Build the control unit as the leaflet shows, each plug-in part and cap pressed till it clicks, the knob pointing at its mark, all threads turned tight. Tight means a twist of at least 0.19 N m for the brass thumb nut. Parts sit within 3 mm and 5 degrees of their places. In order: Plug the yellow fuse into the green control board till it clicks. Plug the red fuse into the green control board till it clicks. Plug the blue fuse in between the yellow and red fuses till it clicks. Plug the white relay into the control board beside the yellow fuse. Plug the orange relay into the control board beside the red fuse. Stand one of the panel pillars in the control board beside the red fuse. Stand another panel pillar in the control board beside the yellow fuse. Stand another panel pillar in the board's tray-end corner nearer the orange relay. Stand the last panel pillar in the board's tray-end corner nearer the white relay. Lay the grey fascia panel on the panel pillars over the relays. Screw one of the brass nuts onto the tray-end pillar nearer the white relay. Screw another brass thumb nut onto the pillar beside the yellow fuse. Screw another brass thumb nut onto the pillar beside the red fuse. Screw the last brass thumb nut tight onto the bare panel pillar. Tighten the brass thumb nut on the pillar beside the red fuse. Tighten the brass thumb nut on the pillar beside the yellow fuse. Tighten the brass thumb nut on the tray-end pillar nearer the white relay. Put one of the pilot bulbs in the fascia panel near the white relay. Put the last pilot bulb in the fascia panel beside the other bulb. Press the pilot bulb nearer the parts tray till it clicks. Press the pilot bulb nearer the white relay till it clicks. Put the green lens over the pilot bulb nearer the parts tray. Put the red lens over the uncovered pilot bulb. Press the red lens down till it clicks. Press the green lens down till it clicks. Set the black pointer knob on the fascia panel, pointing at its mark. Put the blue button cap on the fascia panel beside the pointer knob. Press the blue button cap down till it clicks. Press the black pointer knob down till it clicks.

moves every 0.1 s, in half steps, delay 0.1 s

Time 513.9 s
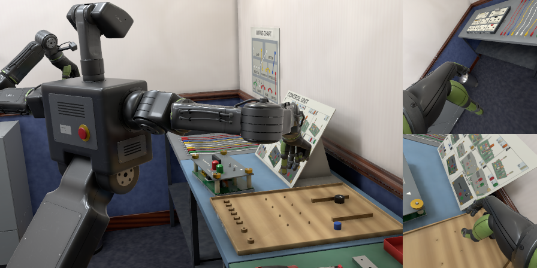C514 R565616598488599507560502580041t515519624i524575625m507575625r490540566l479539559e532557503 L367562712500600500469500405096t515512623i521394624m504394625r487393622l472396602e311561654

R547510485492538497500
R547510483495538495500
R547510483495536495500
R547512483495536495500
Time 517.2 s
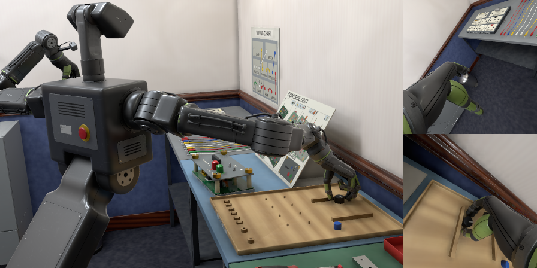C514 R600635582499600500600501498034t515523624i524571625m507571625r490540566l479539559e539569516 L367562712500600500469500405096t515512623i521394624m504394625r487393622l472396602e311561654

Rt500504500i500495500m500495500
Rt500504500i500495500m500495500
Rt500499500i500495500m500499500
Rt500502500i500499500m500499500
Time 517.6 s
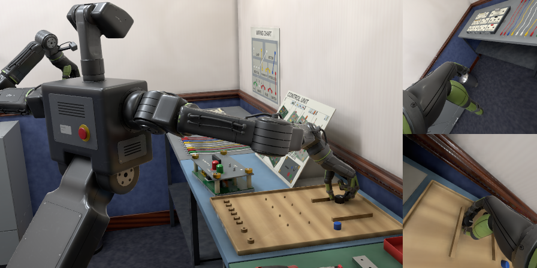C514 R600635582499600500600501498026t515526625i524566626m507567626r490540566l479539559e539569516 L367562712500600500469500405096t515512623i521394624m504394625r487393622l472396602e311561654

Rt500509498i500497499m500496499r500500499l500500499
Rt501516496i499495498m499493497r500500497l500500497
Rt501514496m499494497
Rt501513497i499494499m500493498r500500497
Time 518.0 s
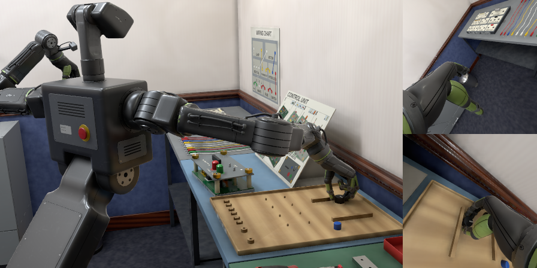C514 R600635582499600500600501498024t515527624i524565625m506566626r490540565l479539558e539569516 L367562712500600500469500405096t515512623i521394624m504394625r487393622l472396602e311561654

Ri499493498m500493498r500500497l501501498
Rl501501498
Rr500500497l501501498
R500498500i499494499r500500497l500500498
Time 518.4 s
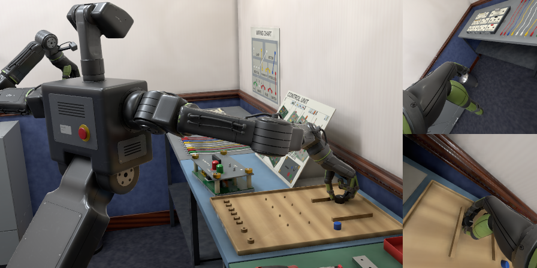C514 R600635582500600500600500498023t515527624i524564625m506566625r490540561l479540555e539569516 L367562712500600500469500405096t515512623i521394624m504394625r487393622l472396602e311561654

R500486500
R500472500r500501497l500500498
R496450501500498500500
R489434506500494500500
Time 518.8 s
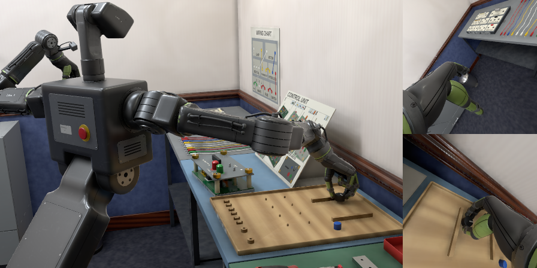C514 R600632582500600500600500498023t515527624i524564626m506566625r490540559l479540553e539568516 L367562712500600500469500405096t515512623i521394624m504394625r487393622l472396602e311561654

R474430514500484500500i499494498r500501499l500501499
R458438522502474500500
R445454528502466500500
R439468531500464500500t501515496i499493498m500493497r499501499l500501499
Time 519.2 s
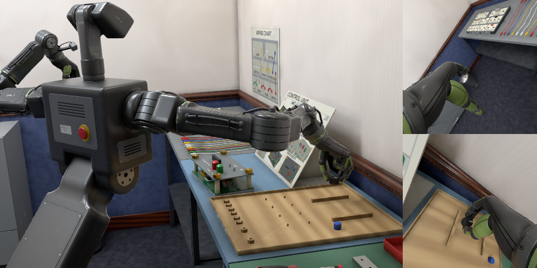C514 R595618585500600500600500510023t515527624i524564626m506565625r490541557l478541552e537564512 L367562712500600500469500405096t515512623i521394624m504394625r487393622l472396602e311561654

R439478531500462500500t501513497i499494498m500494498
R439480531500462502500r499501499
R439480531500462502500t501515496i499493498m500493497
R436482533502462500500t501513497i499494499m500494498r500501500
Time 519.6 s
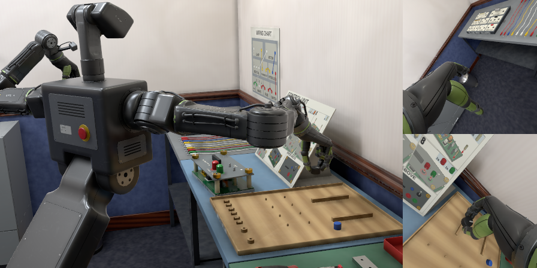C514 R581613591500600500593500537023t515527624i524564625m506566625r490542556l478542551e535561508 L367562712500600500469500405096t515512623i521394624m504394625r487393622l472396602e311561654

R436484533502464500500
R439486531500464502500i499494498
R438486533500462502500
R438488533502462502500
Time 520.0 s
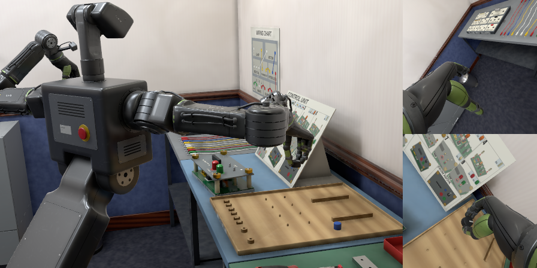C514 R568609598501600500579499561023t515527624i524564626m506566626r490543556l478542551e535560507 L367562712500600500469500405096t515512623i521394624m504394625r487393622l472396602e311561654

R439490531502462500500
R439492531500462500500
R439494531500464500500
R436496533500462502500
